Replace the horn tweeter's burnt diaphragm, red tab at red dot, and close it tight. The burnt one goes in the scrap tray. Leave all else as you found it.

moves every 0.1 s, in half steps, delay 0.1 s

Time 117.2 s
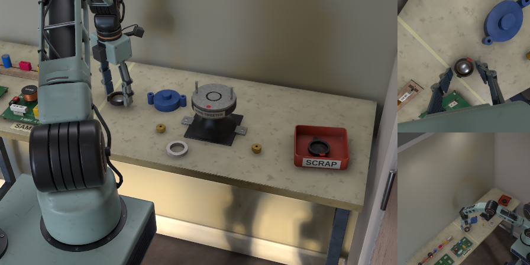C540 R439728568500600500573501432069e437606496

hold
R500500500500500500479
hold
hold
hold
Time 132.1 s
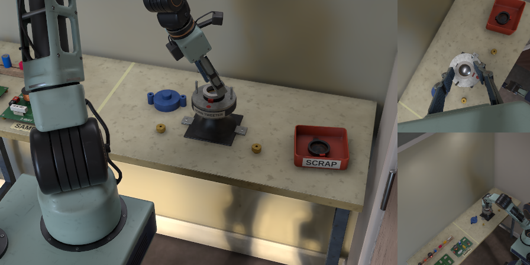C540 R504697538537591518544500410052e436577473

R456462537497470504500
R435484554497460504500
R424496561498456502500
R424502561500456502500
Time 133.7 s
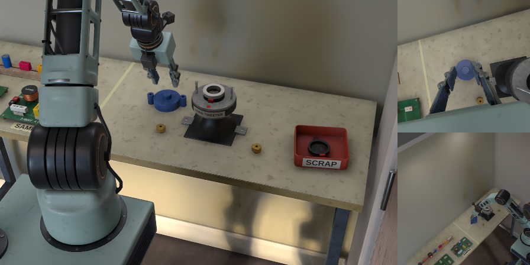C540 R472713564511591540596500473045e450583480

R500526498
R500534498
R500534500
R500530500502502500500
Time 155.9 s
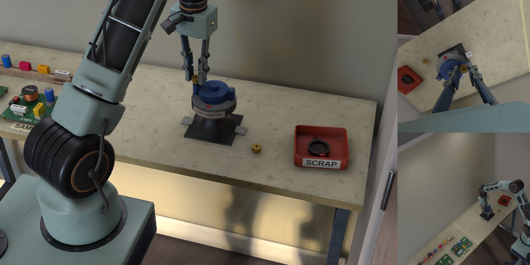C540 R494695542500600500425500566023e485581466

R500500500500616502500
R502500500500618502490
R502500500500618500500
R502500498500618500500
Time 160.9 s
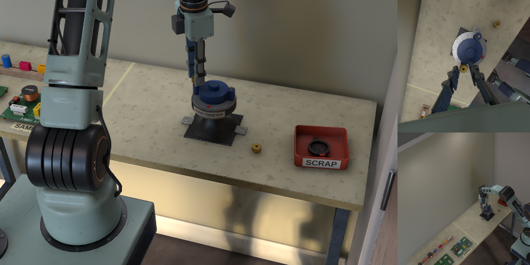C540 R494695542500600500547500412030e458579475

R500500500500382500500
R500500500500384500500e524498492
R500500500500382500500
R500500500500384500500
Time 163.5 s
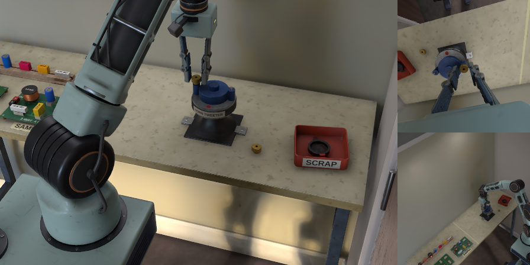C540 R494695542500600501403499526030e489583465

hold
R500500500498510500486
R500500500498528500500
R500500500500564500500
R500500500502598500500
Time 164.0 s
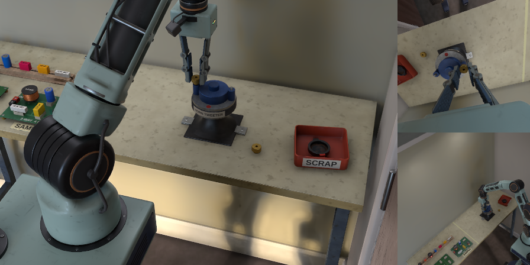C540 R494695542500600500406500535024e488583465

R500500500500616500500
R500498500500618500500
R500498500500616500490
R502498500500618500500
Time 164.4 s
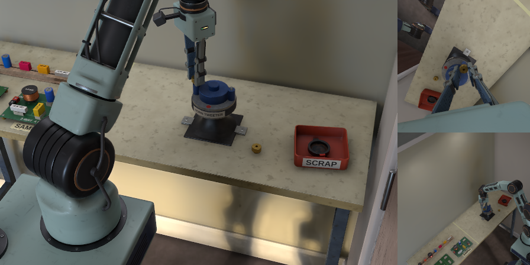C540 R494695542500600500470500595023e480580468

R502498498500618500500
R502498498500618500500
R502498498500616500500
R500498498500616500500
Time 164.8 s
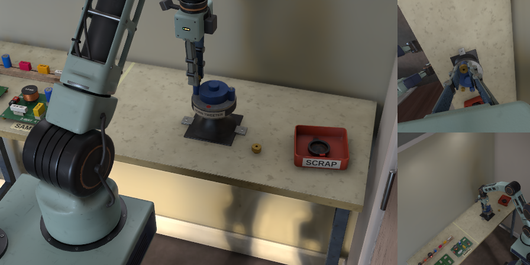C540 R494695542499600500555500584023e474579470

R500498498500620500500
R500498498500618500500
R500498498500616500500
R500498498500616500500
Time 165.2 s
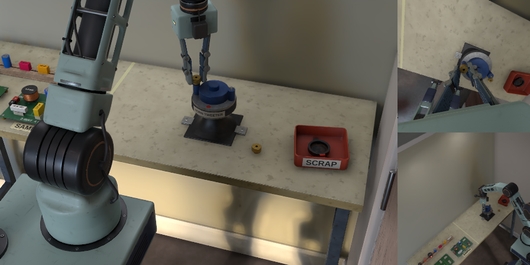C540 R494695542500600500600500510023e467578472

R500498498500616500500e464502512
R500498498500616502500
R500498498500616502500
R500498498500618500500
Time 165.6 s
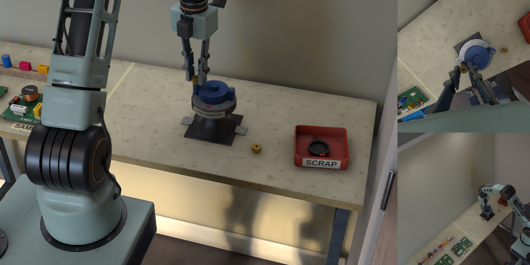C540 R494695542500600500571500430023e460579475

R500498498500618502500
R498498498500618502500
R498498498500618500500
R498498498500618500500
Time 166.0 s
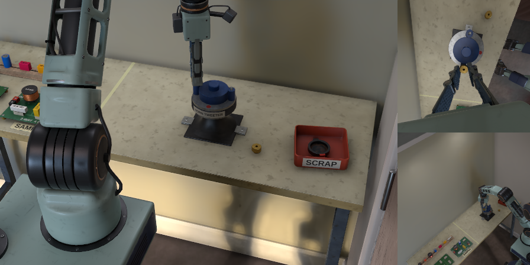C540 R494695542499600500491500400023e454581478

R500498500500618500500
R500498500500618500500
R500498500500618500500
R500498500500616500500
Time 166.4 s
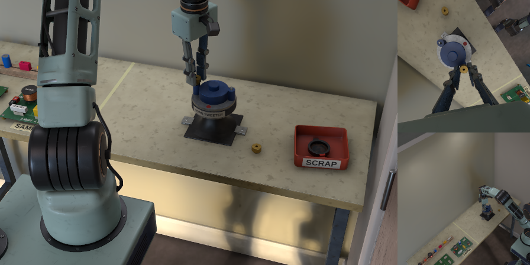C540 R494695542499600500417500445023e447583481

R500498500500618500500
R500498500500608500500
R500498500500568500500
hold
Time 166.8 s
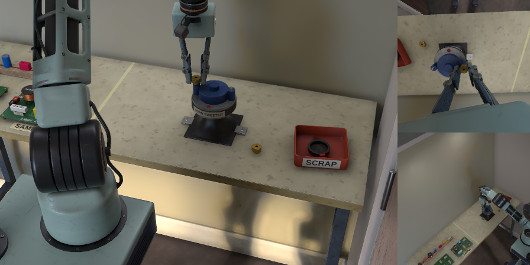C540 R494695542500600500403500523023e441586483

R500498500500504502500
hold
hold
R500498500500488500510
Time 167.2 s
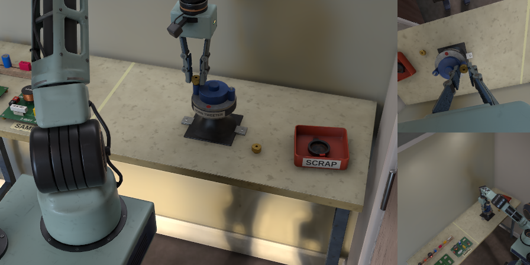C540 R494695542500600500404500527023e441586483

R500498500500470500507e504498501
R500500500500436502500
R500502498500402502500
R500500498500386500500
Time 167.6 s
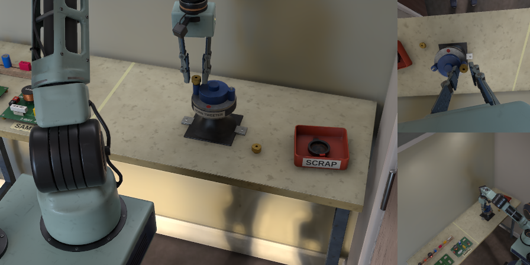C540 R494695542499600500400499492030e444585482

R500498500500382498500
R500500500500384500500
R500500500500384500500
R500500500500384500500
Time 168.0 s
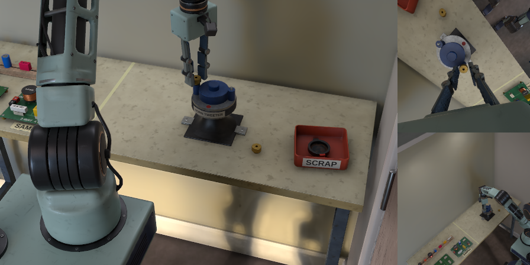C540 R494695542500600500434500424030e449582480

R500500500500382500500
R500500500500384500500
R500498500500384500500
R500498500500382500500
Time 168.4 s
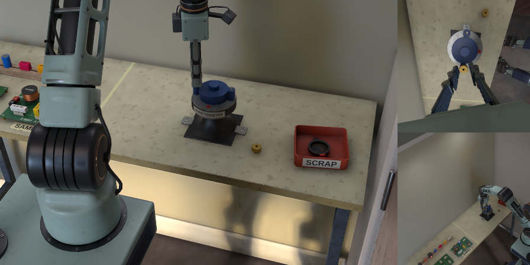C540 R494695542500600500528500404030e458579476

R500500500500384500500
R500502500500382500500
R500500500500384500500
R500500500500384500500
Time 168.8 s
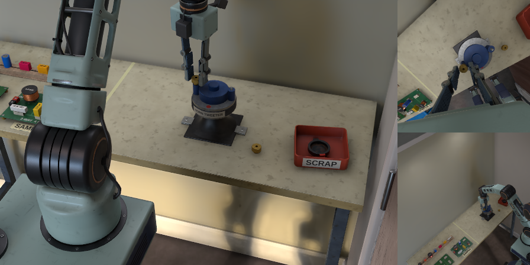C540 R494695542500600500592500461030e465578473

R500500500500384500500
R500500500500382500500
R500500500500384500500
R500500500500382500500
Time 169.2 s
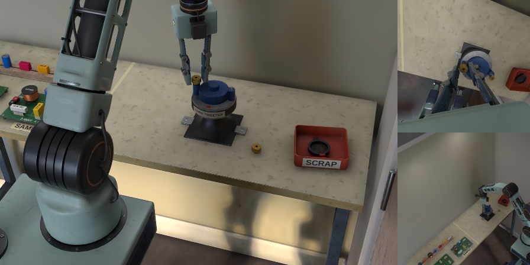C540 R494695542500600500593500536030e470578471

R500500500500384500500
R500500500500384500500
R500500500500384500500
R500500500500384500500
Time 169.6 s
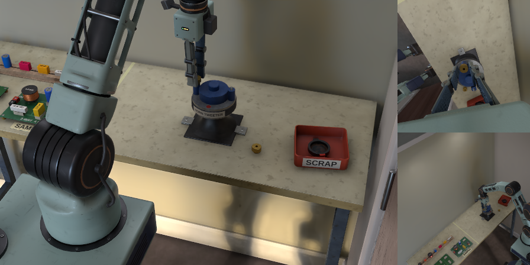C540 R494695542500600500531500595030e476579469

R500502500500382500500
R500502500500382500500e526508492
R500500500500382500500
R500500500500382500500
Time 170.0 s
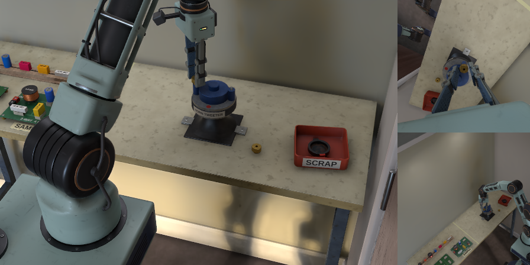C540 R494695542500600500438500578030e484581466

R500500500500390500500
R500500500500430500500
hold
hold
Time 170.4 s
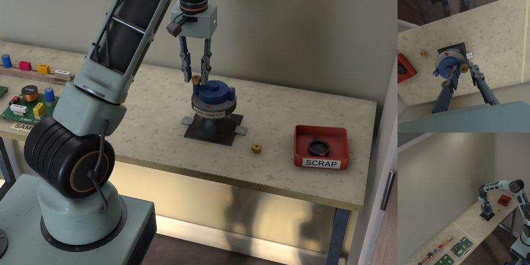C540 R494695542500600500404500527030e488583465

R500500500500500500500
hold
R500500500500502500486
R500500500500512500500
R500500500500528500500
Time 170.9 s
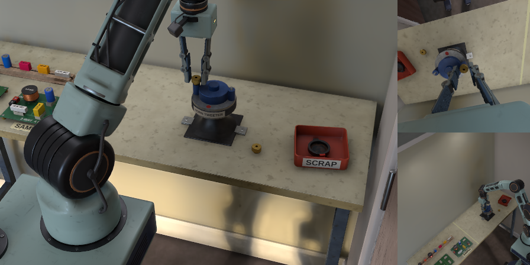C540 R494695542500600500404500529024e488583465

R500500500500564500500
R500500500500598500500
R500500500500614500500
R500500500500618500490
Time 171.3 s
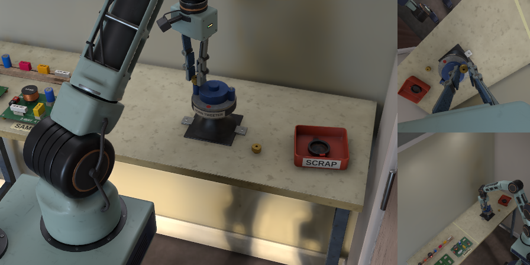C540 R494695542500600500440500580023e483581467

R500500500500618500500
R502500498500618500500
R502500498500616500500
R502500498500616500500
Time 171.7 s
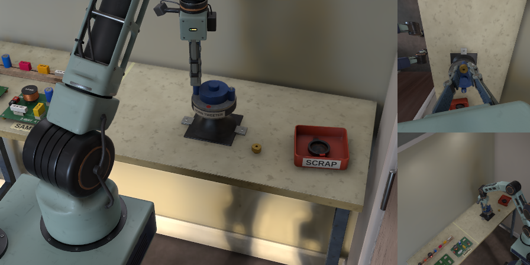C540 R494695542499600500525500597023e476579469

R500500498500616500500
R500500498500616500500
R500500498500618500500
R500500498500616500500
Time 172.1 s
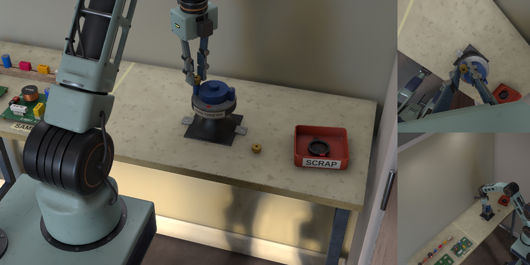C540 R494695542499600500591500542023e470579471

R500500498500616500500
R500500498500616500500
R500500498500616500500
R500500498500618502500
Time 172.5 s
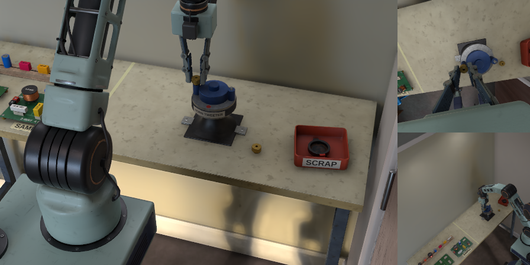C540 R494695542500600500590500456023e463579474

R500500498500616502500
R500500498500616502500
R498500498500616502500
R498500498500618502500e465508515
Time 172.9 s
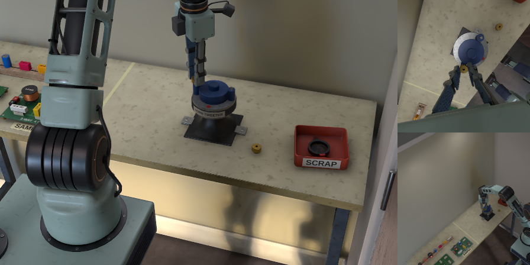C540 R494695542500600500523500403023e457580476

R498500498500618502500
R498500498500618500500
R498500500500618500500
R500500500500616500500
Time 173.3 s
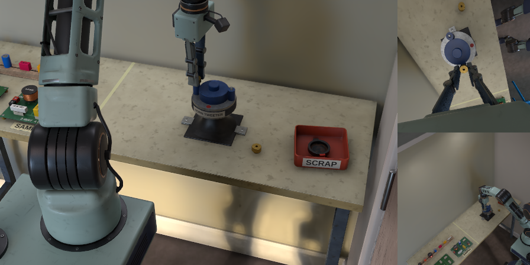C540 R494695542500600500440500420023e450582480

R500500500500618500500
R500500500500618500500
R500500500500618500500
R500500500500610502500
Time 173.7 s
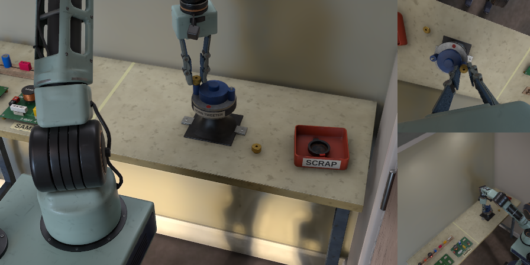C540 R494695542500600500401500486023e445584482

R500500500500568502500
hold
hold
R500500500500500500500
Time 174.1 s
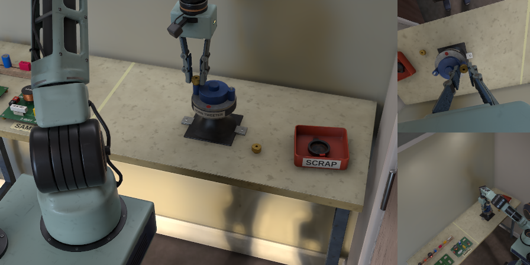C540 R494695542500600500404500527023e441587484

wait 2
R500500500500490502510
R502500500500472500507
R500500500500436500500
R500500500500402500500
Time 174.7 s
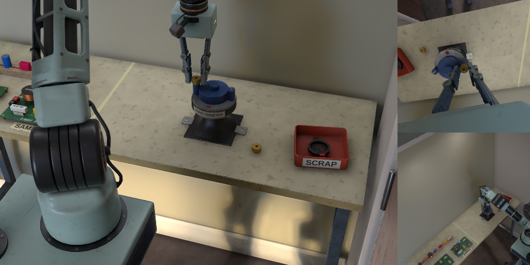C540 R494695542500600500402500517030e441586483

R500498500500386500500
R500498500500382500500
R500500500500382500500
R500500500500382500500
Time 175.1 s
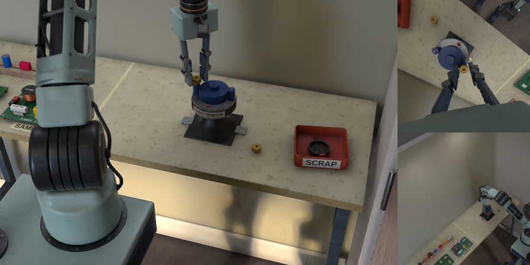C540 R494695542500600500426500432030e450582479

R500500500500384500500
R500500500500384500500
R500500500500384500500
R500500500500382500500
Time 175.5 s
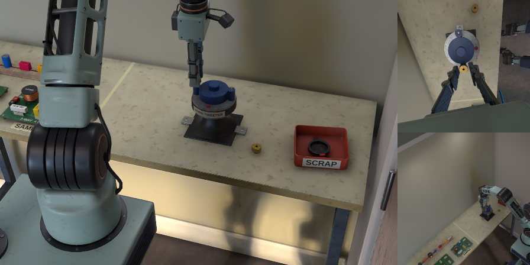C540 R494695542500600500494500400030e455580477

R500500500500382500500
R500500500500382500500
R500500500500382500500e524498490
R500500500500384500500
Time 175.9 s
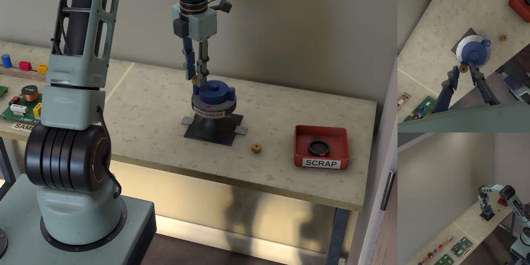C540 R494695542500600500581500441030e463579474

R500500500500382500500
R500500500500382500500
R500500500500384500500
R500500500500382500500
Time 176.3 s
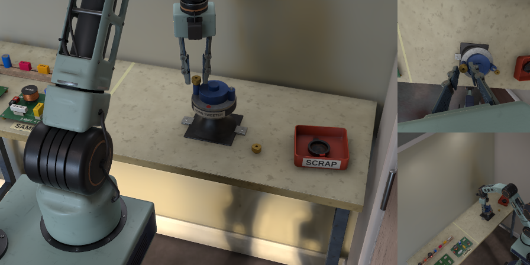C540 R494695542500600500599500514030e468579472

R500500500500384500500
R500500500500384500500
R500500500500382500500
R500500500500384500500
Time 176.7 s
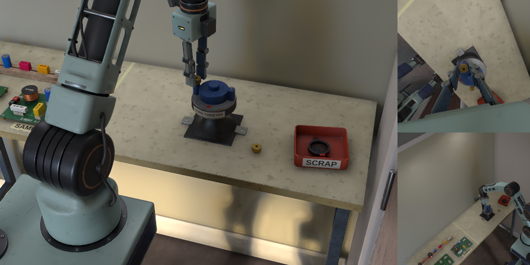C540 R494695542500600500542500591030e476579469

R500500500500382500500
R500502500500382500500
R500502500500384500500
R500500500500384500500
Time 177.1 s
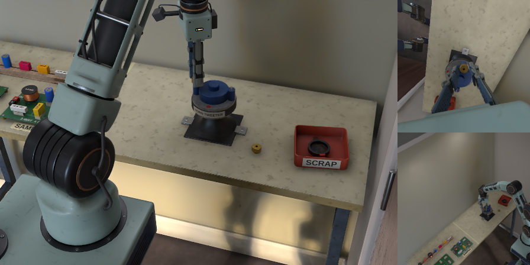C540 R494695542499600500466500594030e481580467

R500500500500382500500
R500500500500392500500
R500500500500432500500
R500500500502476500500
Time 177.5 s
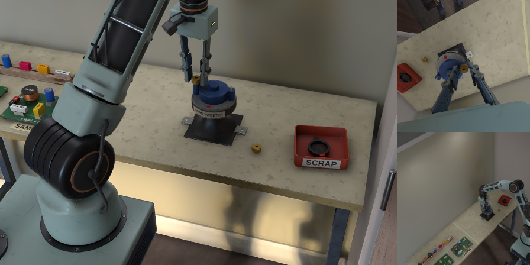C540 R494695542500600500406500535030e488583465

hold
hold
R500500498500512500486
R500500498498530500500
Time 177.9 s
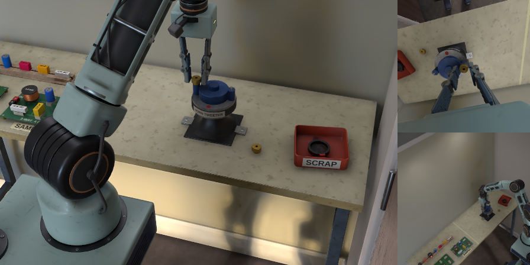C540 R494695542500600501403500526030e489583465

R498500500500564502500
R500500502500598500500
R502500500500616500500
R502500500500620500500
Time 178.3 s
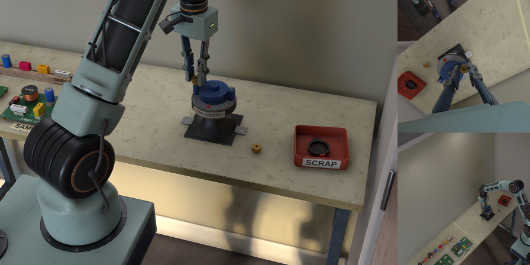C540 R493695542499600500432499573023e484581466

R502500500500618500500
R502500500500618500490
R502500498500616500500
R502500498500616500500
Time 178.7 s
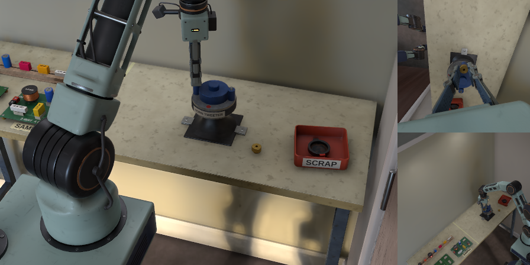C540 R493695542499600500515500599023e477579469

R502500498500616500500
R502500498500618500500
R503500496500616500500
R503500496500618502500
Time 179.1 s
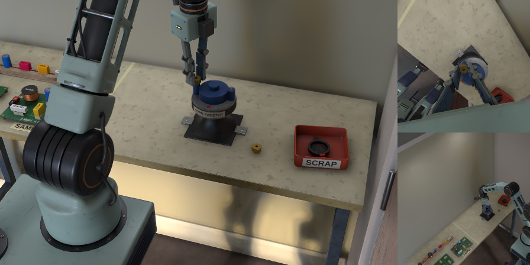C540 R494695542500600501579500561023e472579470

R501500496498618502500
R501500496498618502500e463502516
R501500496498616502500
R501500496498618502500
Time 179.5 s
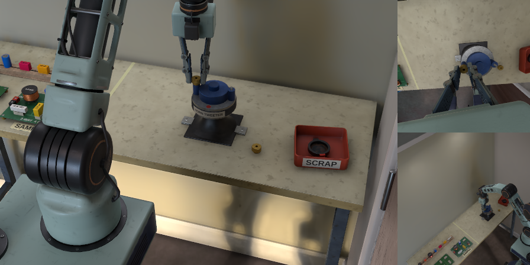C540 R494696542500600501594500467022e463579474

R499500496500618502500
R498500498500616502500
R498500498499618504500
R498500498500618502500
